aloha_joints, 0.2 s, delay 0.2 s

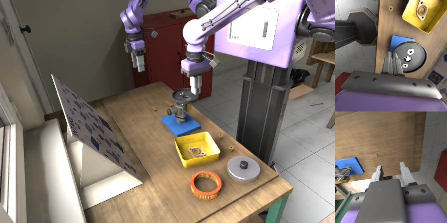R joints 167 45 -3 119 -37 -65 56, 418 -364 193, 0 1 -100, -27 -96 -1, 50. L joints 131 0 53 102 114 65 131, 400 -45 176, 0 1 -100, 96 -27 0, 4. Torso joints 761. Base. Camera 1010 465 606, -56 -62 -55, -71 70 -6
[2.278, -0.001, 0.932, 1.777, 1.994, 1.127, 2.284, 0.04, 2.908, 0.780, -0.050, 2.083, -0.643, -1.129, 0.970, 0.53, 0.761, 0.000, 0.000, 0.000]

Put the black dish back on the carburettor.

[2.240, -0.090, 0.961, 1.686, 1.999, 1.142, 2.305, 0.00, 2.907, 0.774, -0.052, 2.080, -0.642, -1.129, 0.969, 0.53, 0.760, 0.000, 0.000, 0.000]
